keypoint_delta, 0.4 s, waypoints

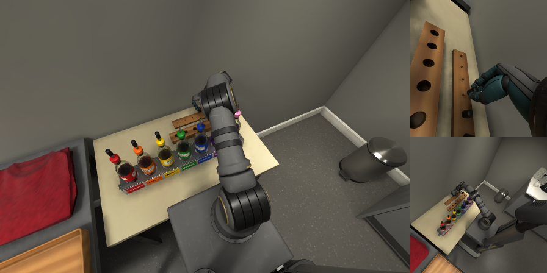R -31 669 630, 0 100 0, -97 0 26, 8, tips 12 26 105, 18 46 106, 3 45 104. Base. Camera 734, 0 83 56, 100 0 0

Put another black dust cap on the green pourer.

R490416449493500503507500498t501506498i499494498m500499500 B500500500
